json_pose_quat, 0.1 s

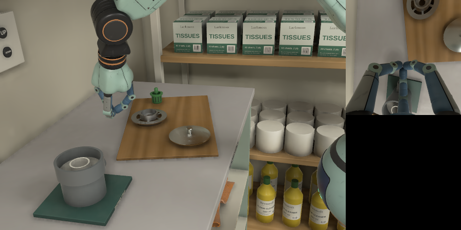R 577 86 134, 26 -29 -92, -89 29 -34, 3, tips 0 -11 143, 7 4 142, -8 4 142. Base. Camera 149 811 493, 32 -85 -42, -94 -33 -6
{"arm": {"position": [0.577, 0.086, 0.134], "rotation": [0.025, -0.564, 0.802, -0.195], "gripper": 0.003, "thumb": [0.000, -0.011, 0.143], "index": [0.007, 0.004, 0.142], "middle": [-0.008, 0.004, 0.142]}, "base": [0.000, 0.000, 0.000]}

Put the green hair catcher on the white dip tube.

{"arm": {"position": [0.578, 0.035, 0.129], "rotation": [0.048, -0.517, 0.819, -0.245], "gripper": 0.022, "thumb": [0.000, -0.019, 0.147], "index": [0.017, 0.009, 0.147], "middle": [-0.016, 0.009, 0.147]}}
